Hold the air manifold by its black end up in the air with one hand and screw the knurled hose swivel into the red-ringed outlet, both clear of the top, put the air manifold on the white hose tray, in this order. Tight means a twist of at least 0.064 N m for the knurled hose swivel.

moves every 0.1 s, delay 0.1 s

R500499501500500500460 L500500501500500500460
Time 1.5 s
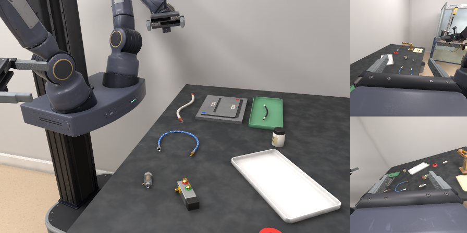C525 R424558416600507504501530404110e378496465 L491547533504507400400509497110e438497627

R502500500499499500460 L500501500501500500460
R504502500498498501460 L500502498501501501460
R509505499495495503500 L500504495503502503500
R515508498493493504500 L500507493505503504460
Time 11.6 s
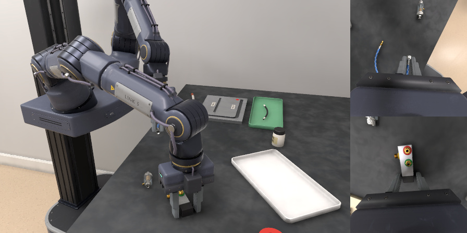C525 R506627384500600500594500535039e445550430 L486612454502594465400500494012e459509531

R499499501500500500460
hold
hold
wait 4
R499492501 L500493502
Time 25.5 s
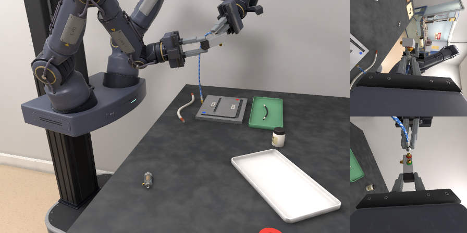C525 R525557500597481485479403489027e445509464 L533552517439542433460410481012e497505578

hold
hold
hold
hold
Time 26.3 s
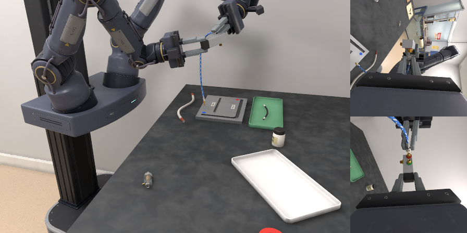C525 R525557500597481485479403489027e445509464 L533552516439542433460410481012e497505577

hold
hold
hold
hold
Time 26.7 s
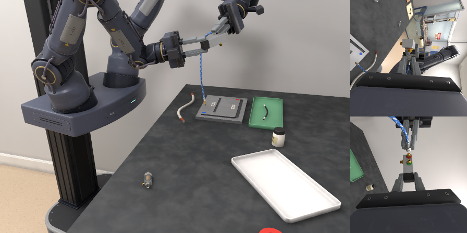C525 R525557500597481485479403489027e445509464 L533552516439542433460410481012e497505577

hold
hold
hold
L499499499
L500500497
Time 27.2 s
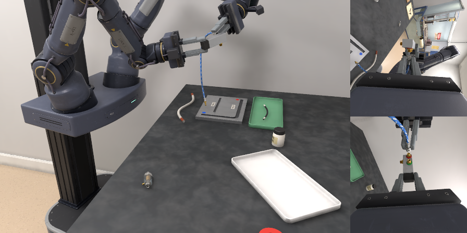C525 R525557500597481485479403489027e445509464 L533552516439542433460410481012e497505577

L500500496
L500499495
L500499495
L500499496
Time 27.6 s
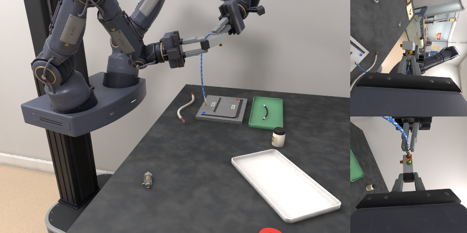C525 R525557500597481485479403489027e445509464 L534552515439542433460410481012e498505576

L500499497500499499500
L499499499503499493500
L499499500506500487500
L499499500508500484500
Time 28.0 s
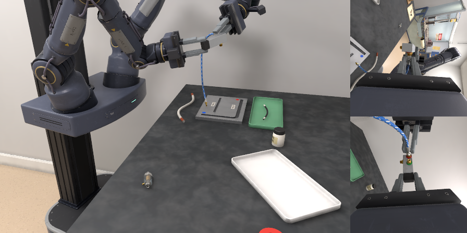C525 R526557500597480484479403489027e445509464 L534552513442548434454414478012e495503576

R498499501499500500500 L499500499508500483500
L499499500508500483500
R499499501 L499499500508500483500
L499499500507500484500
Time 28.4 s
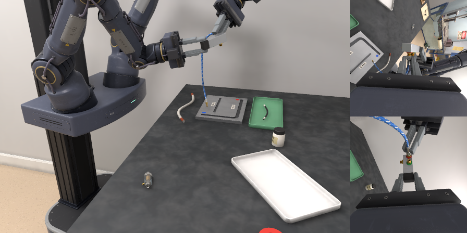C525 R525557500597480484478403490027e445509464 L534552513457569442434432468012e487498577

L499499499507500484500
L499499499508500484500
L499499500508500484500
L498499500507500484500
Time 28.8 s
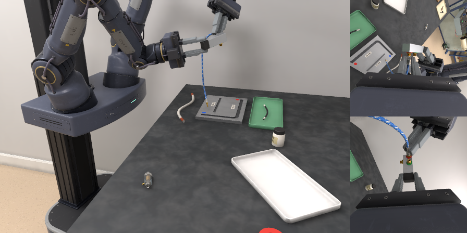C525 R525557500597480484478403490027e445509464 L534552513474582450421452462012e480495578

L498498500507500485500
L498498501504500491500
L498499502501500497500
hold
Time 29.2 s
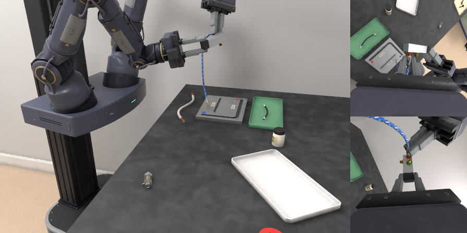C525 R525556500597479484478403490027e445509464 L534552514492591458413473458012e473491580

hold
L497498500
hold
L498498500500501500510
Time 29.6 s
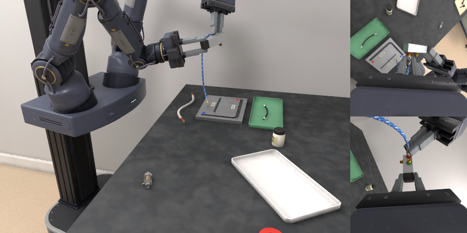C525 R525556500597480485478403490027e445509464 L534552514492591458413473458012e473491580

hold
L498499501
L498499501
L499499501499500500500
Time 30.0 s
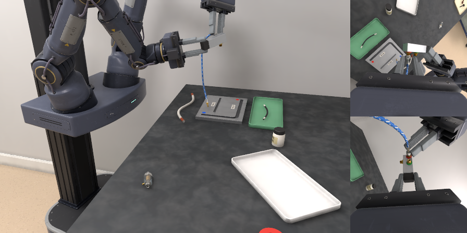C525 R525557500597481485479403490027e445509464 L534552514492591459413473458022e473491580

L499499500493498497500
L499500500487496494500
L499499501485495493500
L500499500484494492500
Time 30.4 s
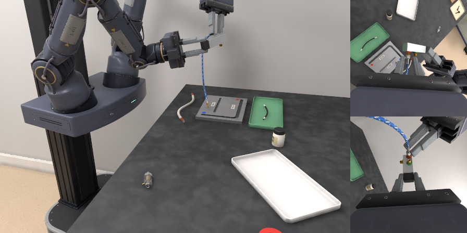C525 R525557500597481485479403490027e445509464 L534552514497586450413473459022e471490586

L500499499484495492500
L499499499484495493500
L499499500484495493500
L500499500484495492500
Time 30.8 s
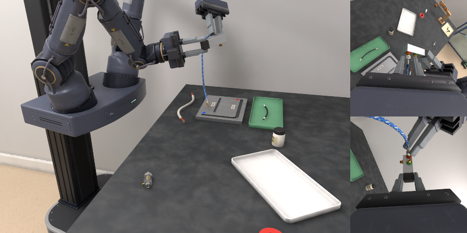C525 R525557500597480485479403490027e445509464 L534552513511571431413472458022e466490598

L500499499484495492500
L499499499485495493500
L499499499485495492500
L499499499484495492500
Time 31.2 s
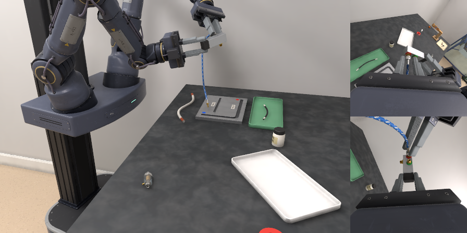C525 R525557500597480485479403490027e445509464 L535552513523551417413472458022e464491605

L500499499484495493500
L500499499484495492500
L500499498484495492500
L501499499484495492500
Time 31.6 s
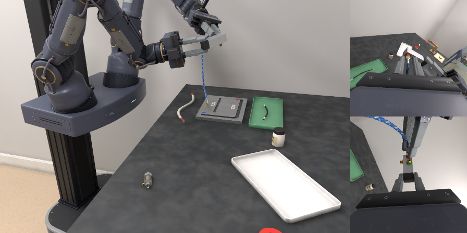C525 R525557500597480485479403490027e445509464 L535553512536524410413472458022e466491604

L501498499484495492500
L501498499484495495497
L500499500482496514497
L500499501480498534500
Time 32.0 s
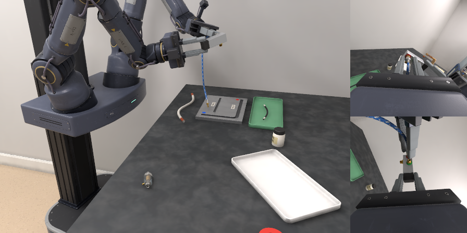C525 R525557500597481485479403490027e445509464 L535553512543500410415466459022e473492597

L499498500479500542500e501500499
L499499500478501544500
L498499500478501544500
L499499501479501544500
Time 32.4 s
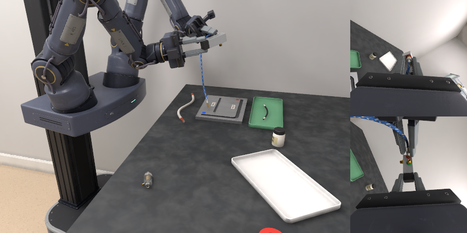C525 R525557500597480485479403490027e445509464 L536552512544498410455413480019e474492597

L499499500478501545500
L499499500478501545500
L498500500478501545500
L498499500478501545500
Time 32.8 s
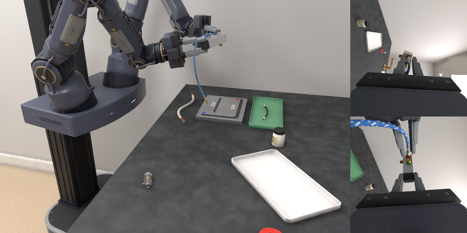C525 R525557500597480485479403490027e445509464 L536552512544498410521403512019e474492599

L499499500479501545500
L499499500480501542500
L499499500488500525500
L499500500496500509500
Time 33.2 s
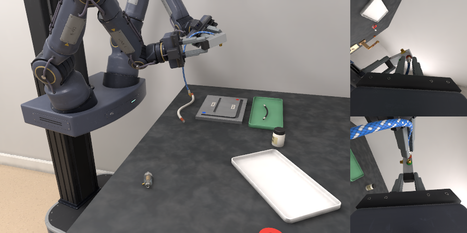C525 R525557500597480485479403490027e445509464 L536552512544498410572441536019e475493600

hold
L499499500500500500500
hold
hold
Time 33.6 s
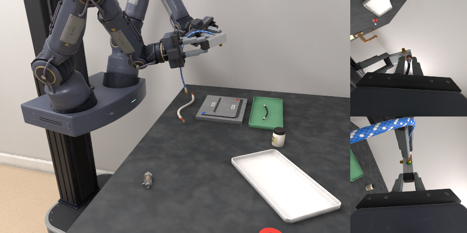C525 R525557500597480485479403490027e445509464 L536552512544499410574444537019e475493600

hold
hold
hold
hold
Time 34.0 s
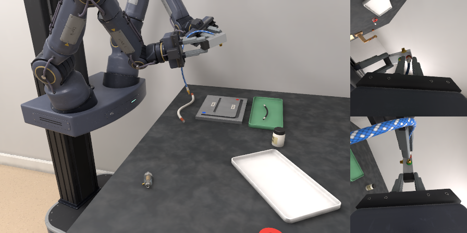C525 R525557500597480485479403490027e445509464 L536552512544499410574444537019e475493600

L498499500500500500481
hold
hold
hold
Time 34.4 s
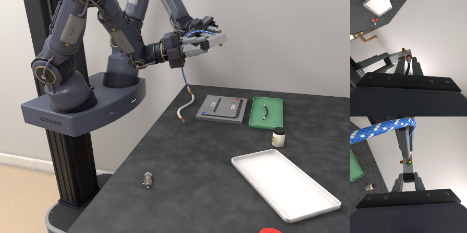C525 R525557500597480485479403490027e445509464 L535552512544499410574444537019e474493600

hold
hold
hold
L499500500507501485500
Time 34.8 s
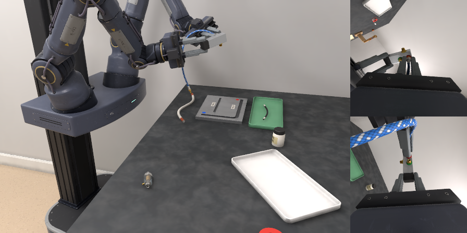C525 R525557500597480485479403490027e445509464 L536552512544499410574444537012e474493600

L500500500517501465500
L500500499523500455500
L499499500524499452500
L499499500523499452500
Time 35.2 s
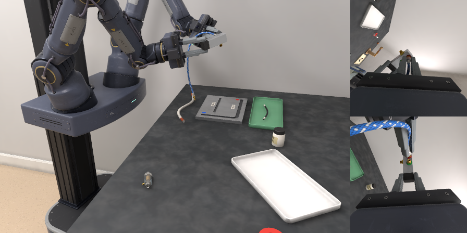C525 R526557500597481484479403490027e445509464 L536552512543499410534408517012e474492600

L499500500523500451500e498498493
L499500500523500451500
L499499499523499451500
L499499500523499452500
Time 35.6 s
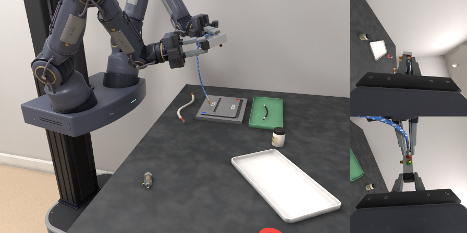C525 R525557500597481484479403490027e445509464 L536552512543499410462409483012e473492597

L499500500523500451500
L499500500523500452500
L499500500523499451500
L499499500523499451500
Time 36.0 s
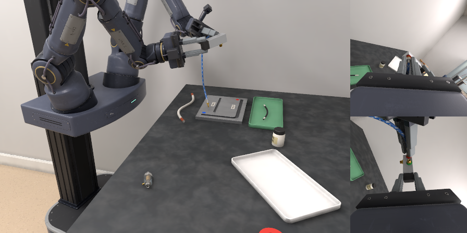C525 R526557500597481484479403491027e445509464 L536552512543499410418458461012e473492596

L499500500523500452500
L499500500524500450500
L499500500524499452500e498498492
L499499500524499451500
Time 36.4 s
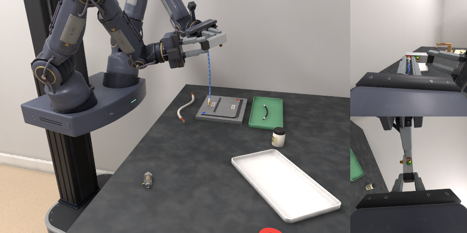C525 R526557500597481484479403490027e445508464 L536552512543499410421548461012e472491594

L499500500523500451500
L499500500523500451500
L499499500524499451500
L499499500524499451500
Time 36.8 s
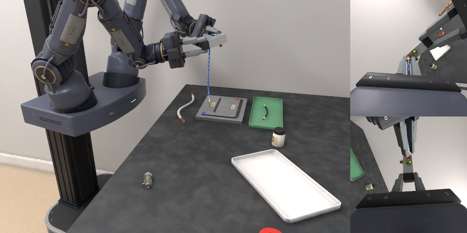C525 R526557500597481484479403491027e445508464 L536552512543499410469594484012e472491592

L499500500523500452500
L500500500523500452500
L499499500523499452500e496499489
L499499500523499451500
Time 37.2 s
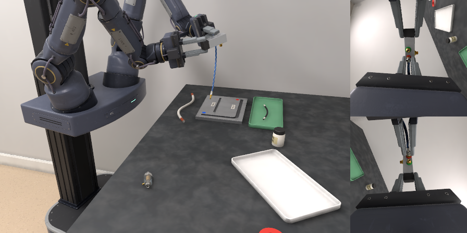C525 R526557500597481484479403491027e445508464 L536552512543499410549584523012e470490588

L499499500523500452500
L499500500524500451500
L499500500523499452510
L499499500516500465507
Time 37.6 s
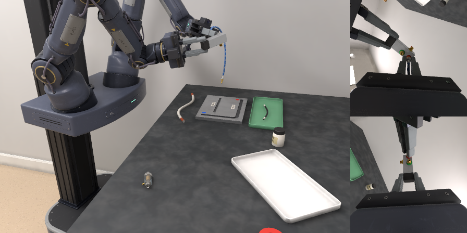C525 R526557500597481484479403490027e445508464 L536552512543499410589519543012e468490584

L499499500507500486500
hold
L499499500499500501500
L499499500492500515500
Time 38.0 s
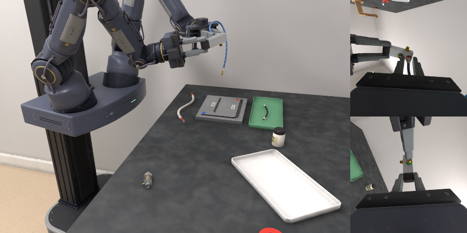C525 R525557500597480485479403490027e445509464 L536552512544499410590494543022e468489583

L499499500483500535500
L498499501478501546500
L498499501477501549500
L499499500477501550500e502501506
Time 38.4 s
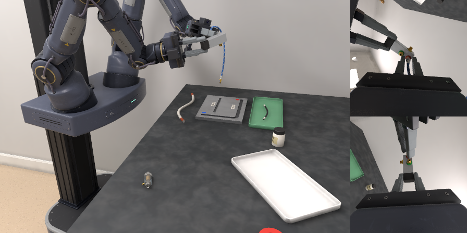C525 R525557500597480485479403490027e445509464 L536552512543499410578551537019e470490588

L499499500476501550500
L499499500476500549500
L499500501477500549500
L499500500477501548500
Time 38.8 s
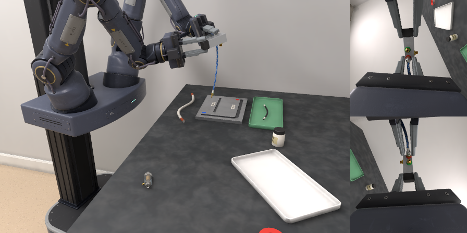C525 R525557500597480485479403490027e445509464 L536552512544499410518598508019e471490590

L499499500476501549500
L499499500477500549500
L498499500477500548500
L498499501476501549500
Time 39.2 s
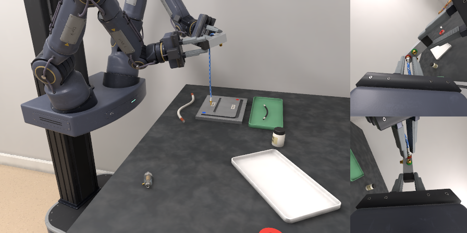C525 R525557500597480485479403490027e445509464 L536552512544499410447581474019e472491593

L499499501477501549500
L499499500477500549500
L499499500476500549500
L499499500476500549500
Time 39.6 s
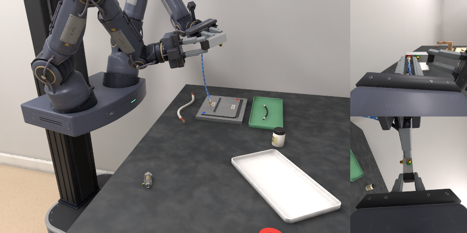C525 R525557500597480485479403490027e445509464 L536552512543499410410510457019e473491596

L499499500477501549500
L498499500476501550500
L499499501477500548500e500501500
L499499500477500549500
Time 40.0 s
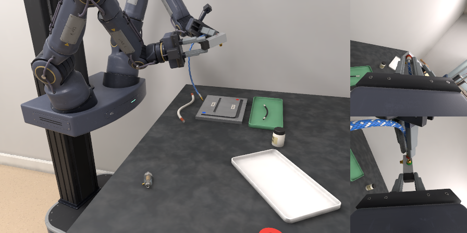C525 R525557500597480485479403490027e445509464 L536552512543499410432434468019e473492597

L498499500476500550500
L499500500476500550500
L499500500476501550500
L499499500476501550500
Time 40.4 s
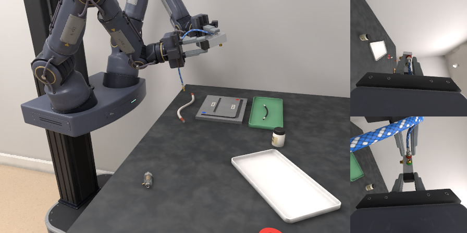C525 R525557500597480485479403490027e445509464 L536552512544499410498400500019e474492598

L499499501477500548500
L499499501477500549500
L499499500477501549500
L499499500483501535500
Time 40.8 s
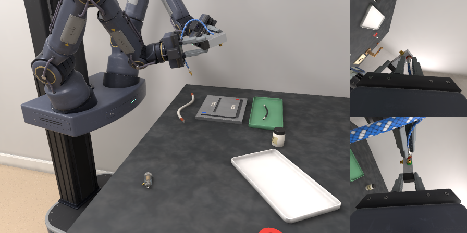C525 R525557500597480485479403490027e445509464 L536552512544499410565431532019e474493600

L498500500493500514500
L498500500
L499499500500500500500
L499499500
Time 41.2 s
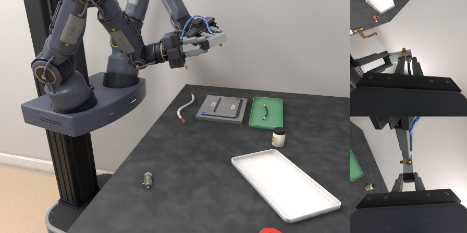C525 R525557500597480485479403490027e445509464 L536552512544499410578450538019e475493600

hold
hold
hold
hold
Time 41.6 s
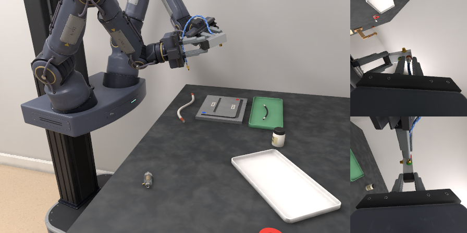C525 R525557500597480485479403490027e445509464 L536552512544499410578451538019e475493600

hold
hold
hold
L499499500500500500481
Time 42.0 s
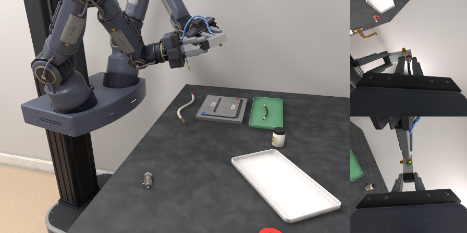C525 R525557500597480485479403490027e445509464 L536552512544499410578451538019e475493600

hold
hold
hold
hold
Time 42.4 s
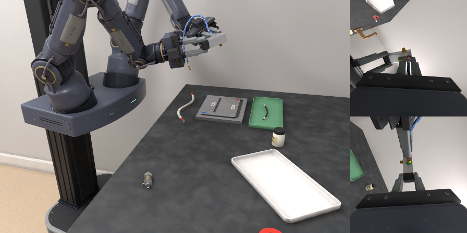C525 R525557500597480485479403490027e445509464 L536552512544499410578451538012e475493600

hold
L499499500502500495500
L499499500511500477500
L499499500520500459500
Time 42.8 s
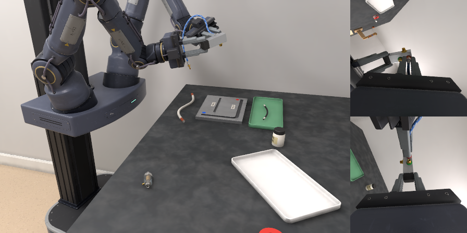C525 R525557500597480485479403490027e445509464 L536552512543499410574444536012e475493600

L499499500523500452500
L499499500523500450500
L499499500523499451500
L499499500523499450500e498498493
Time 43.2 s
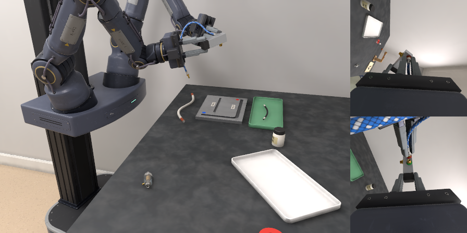C525 R525557500597481484479403490027e445509464 L536552512543499410515401508012e474492599

L498499500523500451500
L499500500523500451500
L499500500523499451500
L499500500523499451500
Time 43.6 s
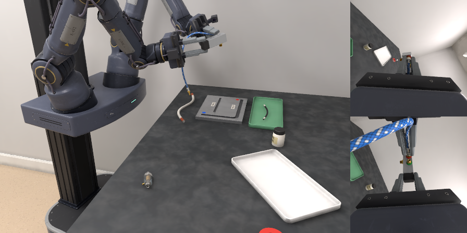C525 R525557500597481484479403491027e445509464 L536552512543499410444421474012e473492597

L499499500523500451500
L499499501524500450500
L499499501523499450500
L499500500523499451500
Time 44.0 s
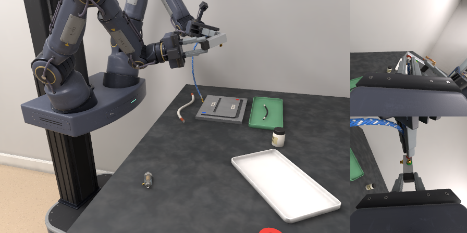C525 R526557500597481484479403491027e445509464 L536552512543499410411482458012e473492596

R498499500501500499500 L499500500524500450500
L499500500524500451500e498498492
R499498500 L500500501523499451500
L500499500523499450500
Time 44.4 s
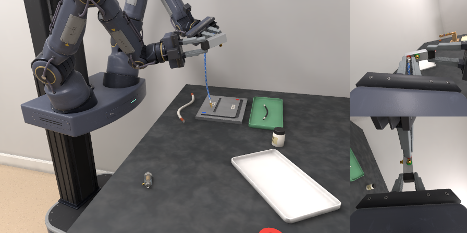C525 R526557500597481484479403490027e445509464 L536552512543499410428560465012e472491594

L499500500523499451500
L499499501524499451500
L499499501523499452500
L499499500523499451500
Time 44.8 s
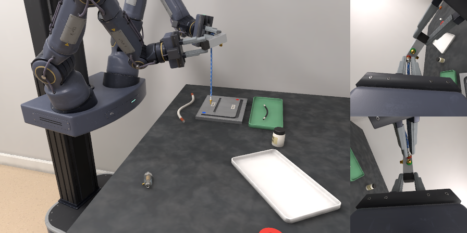C525 R526557500597481485479403490027e445509464 L536552512543499410492600495012e471491591

L500500500524499450500e497499489
R498499500 L499500500524499450500
L499499501524499450500
L499499501523500451500
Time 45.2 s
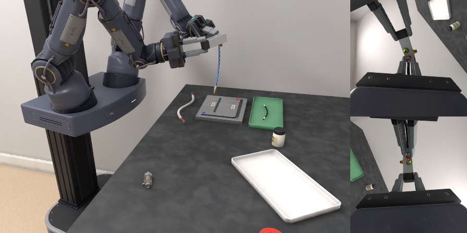C525 R526557500597481484479403490027e445509464 L536552512543499410567567532012e469490587

L500499500523500450500
L500499500521499456510e496500486
L499499500512499474507
L499499500504500492500
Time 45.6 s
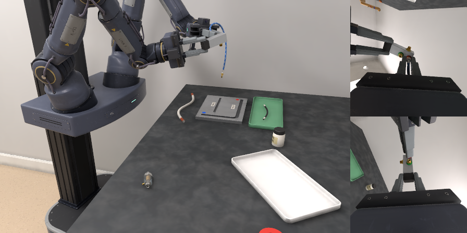C525 R526557500597481484479403490027e445509464 L536552512543499410590503543012e468490583

hold
L499499501
hold
L498499500497500504500
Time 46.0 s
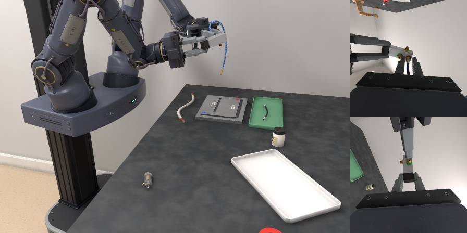C525 R525557500597480484479403490027e445509464 L536552512543499410590495543019e468490583

L498499500489500522500
L499500500481500541500
L499499500478501548500
L499499500477501548500
